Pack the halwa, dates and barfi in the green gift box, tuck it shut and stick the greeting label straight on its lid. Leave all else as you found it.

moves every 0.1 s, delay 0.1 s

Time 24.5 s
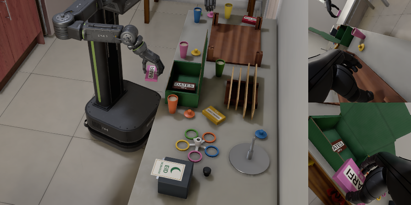C542 R502773601498598482600500492049t514509605i517570605m504570605r489566602l477566592e407730624 L583775747521597490544500590052t513494604i518429605m503428605r490428602l477427592e551740834

Rt498512499 B494547481
B495542482
B496537484
B496533486
B496528488
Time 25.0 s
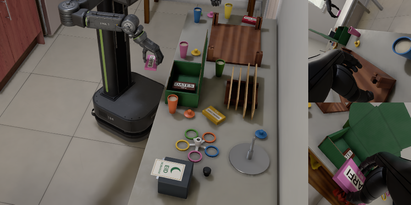C542 R502773620497598482599500485049t512509605i518570606m504570605r489566602l477566592e409730650 L592775759520597489550500587052t513494604i518429605m503428605r490428602l477427592e568740849

B497523490
B498518493
B498513495
B499507497
hold
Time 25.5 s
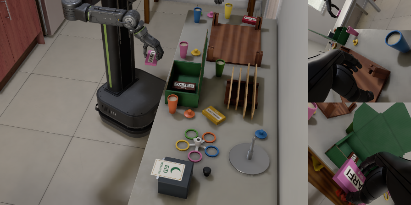C542 R502773628497598482598500482049t512509605i518570606m504570605r489566602l477566592e410730662 L597775765520597488553500585052t513494604i518429605m503428605r490428602l477427592e576740856

hold
hold
hold
hold
R505499500 L504501502i500499500m500499500r500499500l500498499
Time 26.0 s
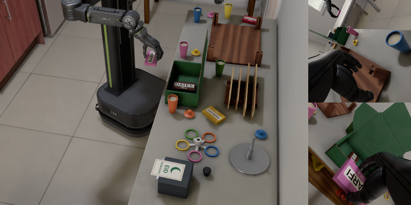C542 R502773628497598483598500482049t512509605i518570606m504570605r489566602l477566592e410730663 L597775764520597488553499585052t513494604i518429605m503428605r490428602l477427592e576740856

R512501497 L510503501500499500500t500506500i500493500m500493500r500494500l500493498
R524503493 L521507501499498499500t500510500i500489500m500489500r500490500l500491496
R536505490 L532511502499497499500
R549507487 L544515503499496498500l499494497
R558508484500501500500t501512499i500494500m499495499r501499500 L552518503499496498500
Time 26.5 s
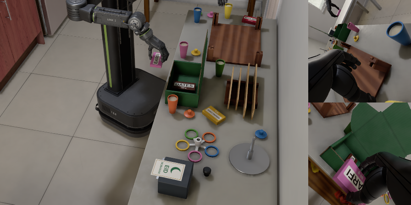C542 R510775625497598483598500482049t512509605i518570606m504570605r489566602l477566592e416728660 L604778765521597488551500586072t513503604i518418605m503418605r489418602l478422590e577741855

R564509482 L558520503499495498500
R566509482e569493484 L561521503499495497500
R562508483e567495489 L561521503498495497500
R554507486e560496494 L560521504498495497500
R541505489 L554519503499495497500
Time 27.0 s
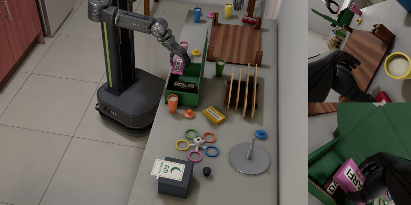C542 R535779618496599484598501481049t513509605i518570606m503570605r490566602l477566592e441725652 L628786766523596488545500589074t513504604i518418605m503417605r489418602l477420590e581746847

R529503493 L547516503499496497500
R516501496 L535512502500496498500
L524507502
L513504501
hold
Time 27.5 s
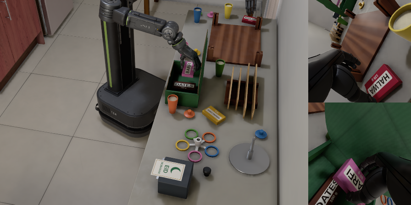C542 R545780615496599483598501481049t513509605i518570606m503570605r490566602l477566592e454725652 L644792767526596488541500591074t513504604i518418605m503417605r489418602l477420590e584749836

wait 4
L499499501
hold
Rt499512499m501495499 L500498501
hold
hold
hold
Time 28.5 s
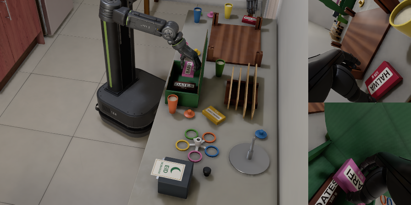C542 R545780615496598483598500481049t513509605i518570606m503570605r490566602l477566592e454725652 L645792767526596488540500591074t513504604i518418605m503417605r489418602l477420590e585750834

R499503500500501500500 L499503500499500499500t500497500i500503500m500503500r500502500l499500500
R499508500 L499507500t500496501m500501500r500503500
R498517500 L499516499t500491501i500505501m500502500r500503500l500499500
R498526501 L500522499t500499500i500501500m500501500
R497534500 L500528499500501499500t500497500i500502500
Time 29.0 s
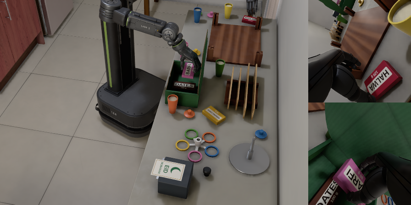C542 R545782615496598483598500481049t513509605i518570606m504570605r490566602l477566592e454726652 L645794766527596488541500591067t513500605i518421605m503419605r490420602l477422591e585751834

R497537500 L500529499t500502499i500499500m500502500
R497536500500501500500 L499527499t500498500i500501500
R497533500 L500523500t500502500i500499500
R498527501 L499517500t500502500
R499521501 L499512500
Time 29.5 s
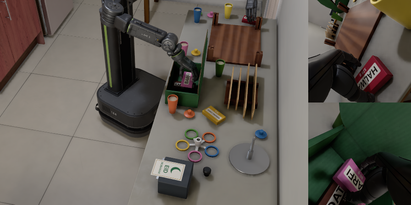C542 R544797615496599483598501480049t513509605i518570606m504570605r490566602l477566592e456732652 L646805766527595487541500591063t513498605i518422606m503421605r490421602l477420590e584755831

R499514501
R499509501 L499502501
hold
hold
R499502501500500500500
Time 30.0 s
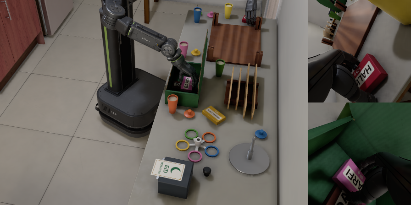C542 R544802615496598483598500480049t513509605i518570606m504570605r490566602l477566592e457734652 L646808766528595487541500591066t513500605i518421606m503421605r490421602l477420590e584756830

Rt500509499i500495499m500496499 Lt500498500i500502500m500503500r500502500l500501501
Rt500503500i500498500m500499500 Lt500493500i500507500m500508500r500508500l500506502
Rt500499500i500501500m500501500r500501500l500501500 Lt500489500i500511500m500512500r500512500l500511502
Rt500499500i500502500m500502500r500502500l500502500 Lt500496500i500501500m500501500r500506500l500505501
Rt500499500i500502500m500502500r500503500l500503500 Lt500498500i500499500m500499500r500503500l500502499
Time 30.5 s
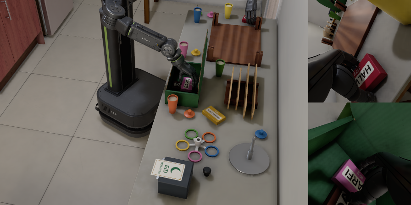C542 R544803615497598482598500480051t513507605i518571606m503571605r490565602l476566592e457734652 L646808766527595488541500591053t513494605i518428606m503428605r490428602l477427592e584756830

Rt500498500i500503500m500503500r500504501l500503500 Lt500493500i500501500m500499500r500501500
Rt500495500i500505500m500505500r500509501l500506500 Lt500490500i500504500m500502500
Ri500503500r500514501l501507499
Ri500502500r500514500l501505499 Lt500489499i500506500m500505499l500503500
Rr500512500l500504499 Li499507500
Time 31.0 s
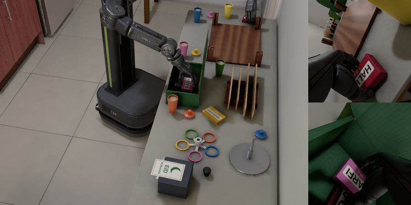C542 R544802615497598482598500480061t513503605i518576606m503576605r490571602l476575592e457734652 L646808766528595488541500591050t513491605i518428606m503428605r489429602l477429591e584756830

Rr500501500 Ll500503500
Rr500497500
Rr500496500 Lt500489499
hold
Rr500499500
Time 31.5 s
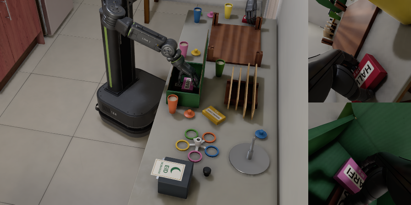C542 R544803615496598483598500480063t513501605i518577606m503577605r490578602l477577591e457735652 L646808766528595488541500591049t513491605i517429606m503429605r489429602l477433591e584756830

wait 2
R499496501 L499497500e502496498
R499492501 L499494500
R499483501e501491499 L499487501
R498474501t500502500i500498500m500497501r500497500l500497501 L498479501
R496463502t500504500i500496500m500495501r500495500l500495501 L497467501
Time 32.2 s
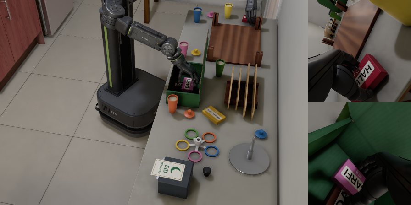C542 R544800615496598483598500480063t513501605i518577606m503577605r490578602l477577591e457733652 L646806766528595488541500591049t513491605i517429606m503429605r489429602l477433591e584755831

R494454505502501499500m500495500r500495500l500496500 L495457500500501500500
R492449512504503497500t500504500i500496500m500496500r500495500l500499499 L491450498500502500500t499489499i501506500r500502500
R489448520507505495500t500504500i500496500m500497500l500501499 L485448493500504500500
R488450530510507493500t499500500i500501500m500499500l499502499 L478451485500507501500
R487452538513509491500t500505500i500498500m500498500l499502499e468487503 L472457475500509501500
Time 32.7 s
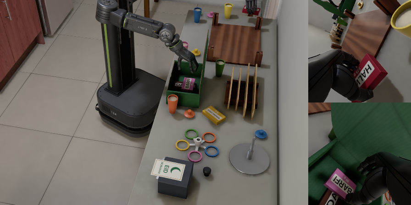C542 R542782619499599487597498476051t513507605i518571606m503570605r490570602l478569593e450727652 L643789764527595487544500590049t513491605i518429606m503429605r489429602l477433591e585749834

R488454545515510489500t500501500i500499500m500499500l499505498e469488504 L468466464500510501500e507486486
R490455548515510489500t500503500l499503498 L467474455500510500500e508486480
R493459546515509490500t500500499m500501500l499503498 L468481454500510500500e508491475
R494464541513508491500 L472486457500509501500e506494474
R496473532511506493500 L478490466500507501500e505496477
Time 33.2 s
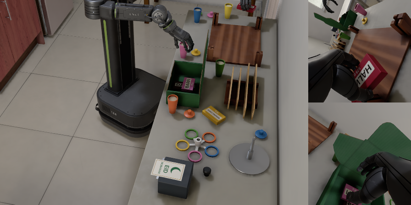C542 R538764637513599505592490463048t513509604i518570606m504570605r490570602l477569593e437722653 L631777749525596484555500583049t513491605i518429606m503429605r489429602l477433591e587744830

R497480523508505495500t500500501 L484493476e504495483
R498488514t500500501 L490496487500503500500e502497490
Le501498494
R499498504501500499500 L498499499499501500500
R499499502
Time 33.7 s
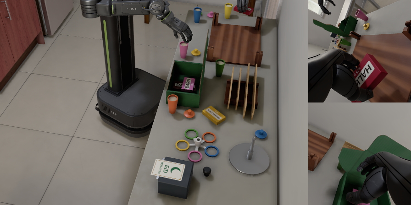C542 R538758644518597513590489457049t513509605i518570606m504570605r490570602l477569593e433721654 L626776741523596483560500580049t513491605i518429606m503429605r489429602l477433591e589743824

hold
hold
hold
B500496501
B500491504
B499484508
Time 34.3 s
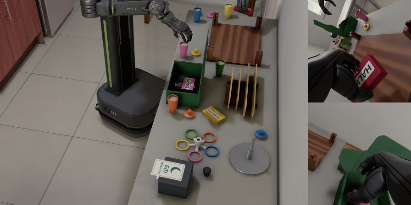C542 R538758644519597513590488457049t513509605i518570606m504570605r490570602l477569593e433721653 L626776741523596482560501580049t513491605i518429606m503429605r489429602l477433591e588743824

B499477510
B499470513
B499464515
B498459518
B498454520
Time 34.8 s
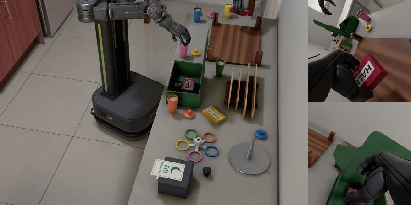C542 R535758637518597514591488461049t513509605i518570606m504570605r490570602l477569593e430721641 L619776737524596483557501582049t513491605i518429606m503429605r489429602l477433591e578743818

L498498500 B499449523
B499444524
B499441526
B498437528
B498434529
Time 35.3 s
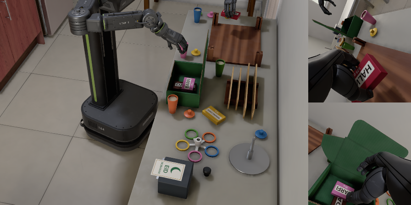C542 R530758620517597515594488469049t513509605i518570606m504570605r490570602l477569593e425721616 L605776727525596485549501587049t513491605i518429606m503429605r489429602l477433591e557743805

B499433529
B499432530
B498430531
B498430531
B499431530
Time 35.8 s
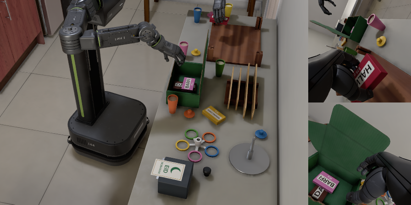C542 R526758598515597517597489480049t513509605i518570606m504570605r490570602l477569593e422721582 L589776713527596488539501592049t513491605i518429606m503429605r489429602l477433591e531743785

B499432529
B499434529
Lt498489499i499506499m501504500r501502499 B499437528
B498440527
B498443525
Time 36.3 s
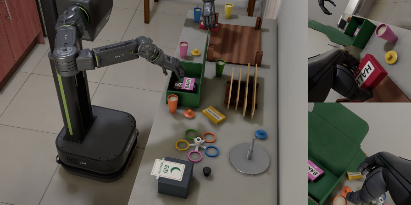C542 R524758576513597519599488491049t513509605i518570606m504570605r490570602l477569593e423721548 L574776697528596491528500596049t513491605i518429606m503429605r489429602l477433591e509743762

B499447523
B499452521
B498458519
B498463516
Lt500489499m500504500r500503500 B499469513
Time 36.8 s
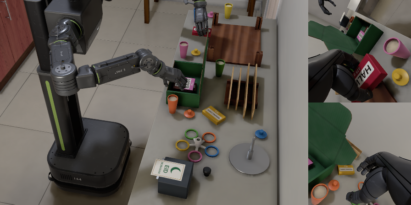C542 R525758559511597520599488500049t513509605i518570606m504570605r490570602l477569593e426721523 L564776684528596494520500598049t512491605i518429605m504429605r490429602l477433591e494743744

B499476511
B499482508
B500488505
hold
hold
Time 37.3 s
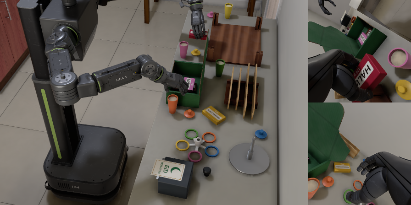C542 R525758551511597521599488503049t513509605i518570606m504570605r490570602l477569593e428721512 L559776678529596495516500599049t512491605i518429605m504429606r490429602l477433591e487743735

hold
Lt501489499
hold
hold
hold
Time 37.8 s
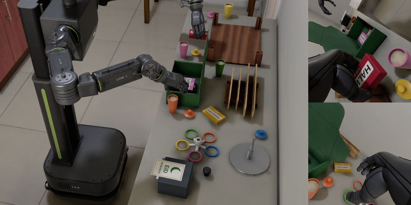C542 R526758552511597520599488503049t513509605i518570606m504570605r490570602l477569593e428721512 L560776678529596495516501599049t513491605i518429605m504429606r490430602l477433591e487743735

hold
hold
R501495503501501500500t500504500i500495500m500495500r500495500l500501498 L495499496
R505491505502502499500t500510500i500490500m500490500r500490500l500496498 L490500489
R511482510505503499500t500503500i500499500m500499500r500495500 L483501479
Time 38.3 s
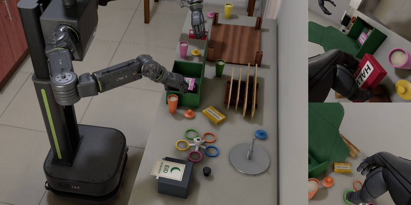C542 R526758552511597521599489503047t513510605i518569606m504569605r490569602l477570593e428721512 L559776678529596495516501599049t514491605i518429605m504429606r490430602l477433591e487743735

R517474515507504499500t500509498i500496499m500498499r500495500l499494499 L476502468
R524465521509506498500t500503500i500496500m500496500l499498500 L471503456500501500500
R528458525511507498500t500502500i500496500m500498500l500497500 L470504446
R531454527512508497500t500505499i500495499m500497499 L472504438
R532453527512509497500t500500499i500499500m500499500 L475504434499501499500e516504474
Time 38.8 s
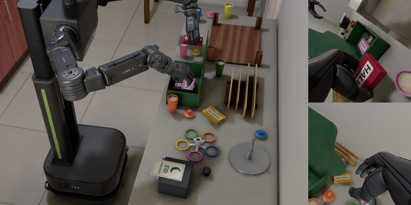C542 R533747558513595529599487496030t513518604i518561605m504562605r490561602l477563591e436718515 L551777665529596495517500599049t514491605i518429605m504429606r490430602l477433591e487745734

R529457526512508497500t500504500i500498500m500498500e529481518 L479504431e519503467
R525462523511507498500t500498501i500501501 L482503430499501499500e520502462
R519470518508505498500t500501500i500499500 L484503430
R513479513506504499500t500498500i500501500 L487503431500501500500
R507487508 L491502436500501500500
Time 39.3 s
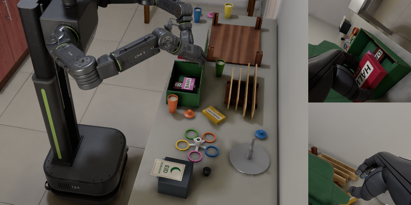C542 R545731568519589542598487484026t513520604i518559606m504560605r490560602l477562591e447711521 L544779637529595495518500598049t514491605i518429605m504429606r490430602l477433591e494746722

L496502444500501499500
L499500458
R499498501500500499500 L502501471
L502504484
L501510493
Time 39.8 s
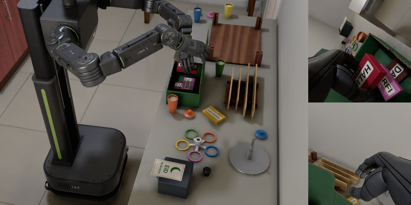C542 R547728570521587544597487481028t513519604i518560605m504560605r490560602l477562591e448710523 L542780616530595495518499598049t514491605i518429605m504429606r490430602l477433591e500747705

L500521499
L499530501
L499535501
L499536501e496515497
L499531501
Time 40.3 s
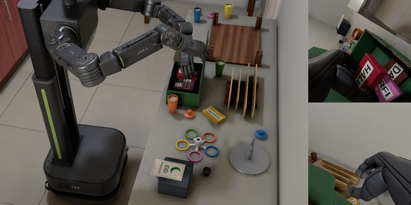C542 R547728570521587544597486481028t513519604i518560605m504560605r490560602l477562591e448710523 L543789614530595495519500598049t514491605i518429605m504429606r490430602l477433591e499751703

L499525501
L498517501t498489499i501506500m499504499r499502500
L499512501t499491499i501504500m499503499r499501500
Lt500497500i500501500m500501500r500501500
L499502501t501500500i499499500m501499500r501499500l500499500
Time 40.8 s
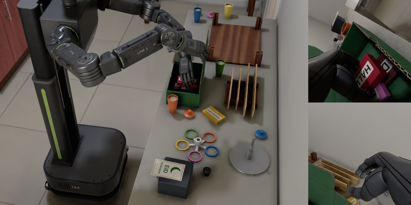C542 R547728570521587544597486481028t513519604i518560605m504560605r490560602l477562591e448710523 L543799614530595495519500598049t513492605i518429605m503429605r489430602l477433591e498755702

Lt501501500i499498500m501498500r501499500l500498500
Lt500502500i500498500m500498500r500498500l500497500
Lt500502500i500498500m500497500r500497500l500497500
Lt500505500i500494500m500495500r500494500l500494500
Li500494500l500492499
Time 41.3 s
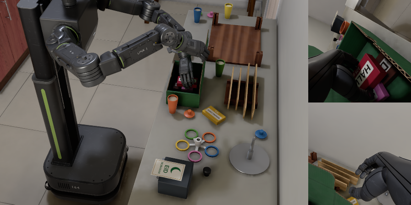C542 R547728570521587544597486481028t513519604i518560605m504560605r490560602l477562591e448710523 L543800614530595495519500598054t514494605i518427605m504427606r490427602l477430591e498756702

Lt499504500i500494500
Ll500497499
Li500499500
Li500502500
hold
Li500502500
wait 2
R501500507 L499496501
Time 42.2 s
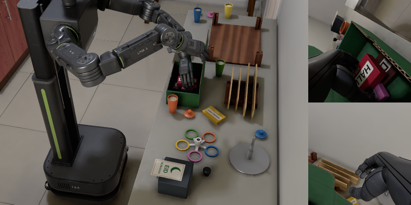C542 R547728570521587544597486481028t513519604i518560605m504560605r490560602l477562591e448710523 L543800614530595495519500598064t513499605i517422605m504423605r490423602l477421590e498756702

R503500514 L499492501
R508500526 L499482501
R513500537 L499473501t500498500i500503500m500503500r500503500l500507502
R517501549 L499465502499499501500t500492500i500509500m500508500r500509500l500513502
R519502557e533489531 L498462503498496502500t500489500i500512500m500512500r500513500l500515501
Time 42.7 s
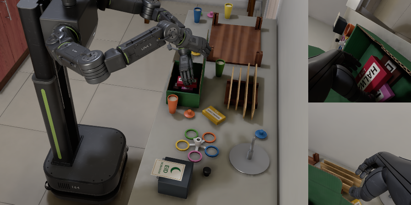C542 R550728578521587544597486481028t513519604i518560605m504560605r490560602l477562591e452709526 L543794614530595495518500598061t513498605i517424605m504424605r490424602l477425591e498754703

R518503559499501499500 L498465505496492504500t500489500i500512500m500512500r500512500l500511500
R515504554 L497472507495488506500t500490500i500512500m500512500r500512500l500510500
R510505542 L496480509493484508500t500490500i500512500m500513500r500512500l500504500
R506504530500500499500 L496488509493482509500t500490500i500510500m500508500r500510500l500505500
R503503517 L496494510492480510500t500489500m500506500r500505500l500504500
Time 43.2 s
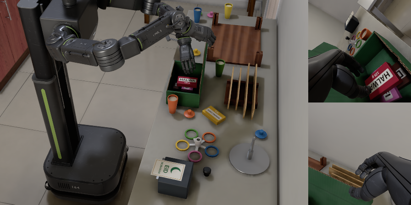C542 R557730598521588543597486481028t513519604i518560605m504560605r490560602l477562591e464705537 L542783616524597492504507600025t513482605i517444605m504444606r490444602l477442592e499749706

L496496510491480510500t500497499i500502499m500502499r500502500e495503517
L495496510491479510500t500494498i500505499m500504499
L495497510491479510500t500499500i501500500m500501500
L495497511491479510500t500495499i500502500m500501500
L495497511491479510500t500492498i500503499m500501499
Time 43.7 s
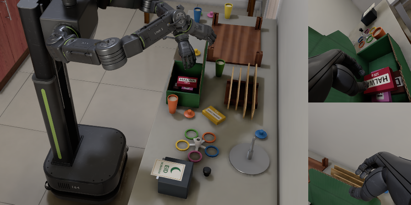C542 R558731602522588543597485481028t513519604i518560605m504560605r490560602l477562591e466705540 L540781620514598486474517595012t513474604i518449605m504448605r490448602l477446592e496751713

L496496511491479511500t500500501i500499500m499500500
L497497511492479511500t500501500i500499500m500501500
L498496511491480510500t500497499i500502500m500501500
L498496511491480510500t500502501i500499501m500499501
L499497511491479510500m500499500
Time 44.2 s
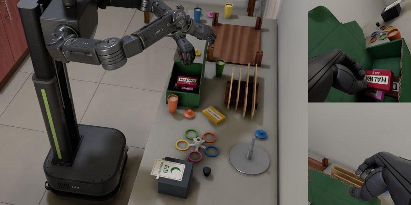C542 R558731602522588543597485481028t513519604i518560605m504560605r490560602l477562591e466705540 L539780624505597477446522581006t513469603i518451605m504450605r490448602l477446592e493753720

L500496512492479510500m500499500
L501497511492479510500t500501500
L502496512492479510500
L502497511491479510500
L502496511491479510500
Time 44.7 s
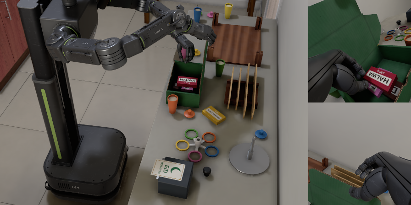C542 R558731602522588543597485481028t513519604i518560605m504560605r490560602l477562591e466705540 L540779628500594466422521559011t513473604i518449606m503448605r490448602l477446592e490756724

L501497511491479510500e495504506
L502496511491479510500
L502497511492479511500
L502497511492479511500
L502497511492479510500
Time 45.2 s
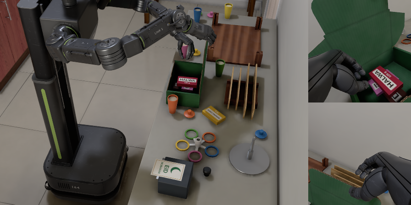C542 R558731602522588543597485481028t513519604i518560605m504560605r490560602l477562591e466705540 L541778632498589454406514531011t513473604i518449606m503448605r490448602l477446592e487758727

L501497511492480510500
L501497510492481509500
L501497509493483508500
L500498507495487506500
L500498505496491504500
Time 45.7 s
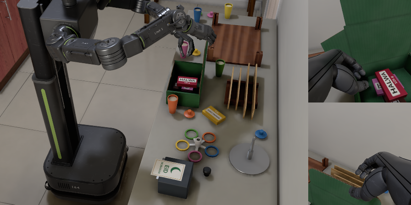C542 R558731602522588543597485481028t513519604i518560605m504560605r490560602l477562591e466705540 L542776636500583445400503505011t513473604i518449606m503448605r490448602l477446592e486761728

hold
L500499501499497501500
hold
hold
hold
R498502500t500502500i500497500m500498500r500497500l500497500 L498502500t500498500i500504500m500502500r500502500l500504500
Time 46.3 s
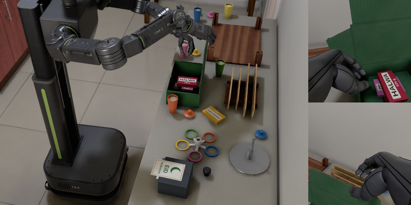C542 R558731602522588543597485481028t513519604i518560605m504560605r490560602l477562591e466705540 L542776637502582443400500498011t513473604i518449606m503448605r490448602l477446592e485762728

R499505500t500503500i500498500m500499500 L498505500t500495500i500506500m500504500r500505500l500506500
R499511499t501510499i500494499m500498500 L498510500i500506500m500504500l500506500
R499516499t500501500i500499500m499500500 L499515499t500496500i500507499m500505500r500505500l500506500
R499520498501500500500t500507498i500495499m500497499e501508497 L499518499500501500500t500496500m500505500r500505500l500505500
R500521498t499497500i500501500m500499500e502506499 L499519499t500496500i500503500m500505500r500505500
